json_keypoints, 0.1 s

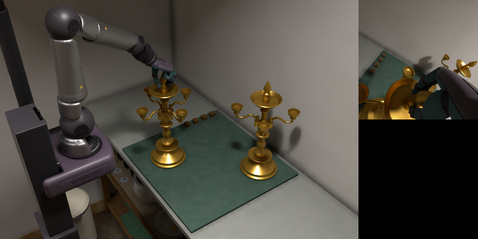R 465 116 402, -1 0 -100, 99 -14 -1, 20, tips 15 27 124, 24 61 126, 6 63 125, -10 43 56, -22 42 51. Base. Camera -223 -1135 1258, 42 69 -59, 84 -53 -3
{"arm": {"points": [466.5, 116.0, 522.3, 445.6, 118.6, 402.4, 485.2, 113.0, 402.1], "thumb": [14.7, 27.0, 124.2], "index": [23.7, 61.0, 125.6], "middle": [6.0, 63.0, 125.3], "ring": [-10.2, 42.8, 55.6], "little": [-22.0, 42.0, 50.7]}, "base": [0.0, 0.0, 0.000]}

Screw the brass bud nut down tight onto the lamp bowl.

{"arm": {"points": [466.7, 113.1, 522.7, 456.7, 119.9, 402.7, 477.1, 105.7, 402.8], "thumb": [15.1, 38.0, 122.2], "index": [22.8, 55.2, 123.3], "middle": [5.9, 58.3, 123.1], "ring": [-10.6, 42.3, 56.1], "little": [-21.5, 41.7, 51.1]}}
